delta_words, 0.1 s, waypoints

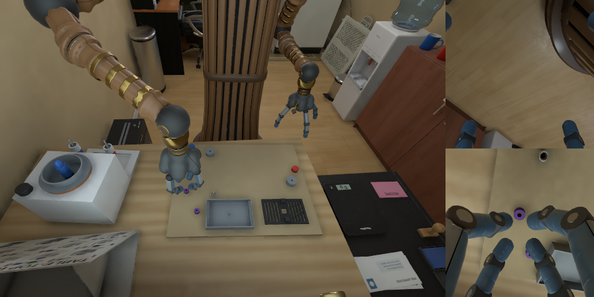R -110 632 381, 0 100 0, 88 0 -48, 31, tips 0 -26 179, 26 0 179, 0 25 178, -26 0 179. L 422 740 841, 11 99 0, -97 10 -22, 195, tips 0 110 179, 110 0 179, 0 -110 179, -110 0 179. Base. Camera 1492, 3 76 65, 100 -4 0

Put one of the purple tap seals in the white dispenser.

R right 1 away 1 close 1t500500500i500500500m500500500r500500500 L right 0 B500500500
